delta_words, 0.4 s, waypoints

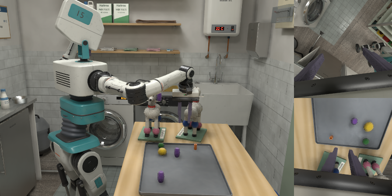R 197 453 1270, 2 99 14, -99 1 10, 36. L -485 183 2041, 0 100 0, 68 0 -73, 128. Base. Camera 621, 0 25 97, 100 -1 0

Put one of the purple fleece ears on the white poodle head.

R left 43 down 102 near 92 tipnear 28 ccw 2 tipleft 3 L right 0 B500500500
